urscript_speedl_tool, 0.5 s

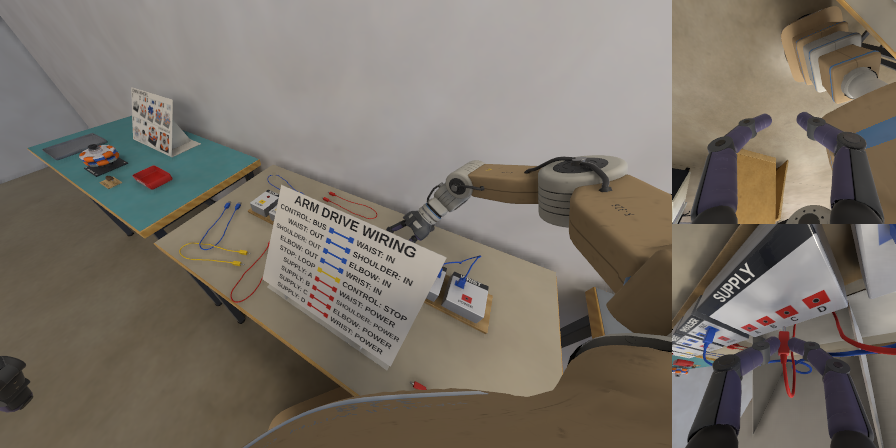R 160 557 427, -62 76 -16, 30 5 -95, 7, tips 0 -12 146, 0 11 146. L -311 249 26, 4 98 -22, 100 -4 1, 28, tips 0 23 146, 0 -22 147. Base. Head -18 46. Camera 1486, 0 72 69, 100 0 0

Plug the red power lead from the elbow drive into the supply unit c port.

speedl(in_tool([0.026, 0.003, 0.027, -0.08, 0.05, 0.06]), a=5) # right
rq_move(255) # right
set_thumb([0.000, 0.000, 0.000]) # right
set_index([0.000, 0.000, 0.000]) # right
speedl(in_tool([0.000, -0.001, 0.000, 0.00, 0.00, 0.00]), a=5) # left
rq_move(197) # left
set_thumb([0.000, 0.000, 0.000]) # left
set_index([0.000, 0.000, 0.000]) # left
set_base([0.000, 0.000, 0.000])
set_head([0.00, 0.00])
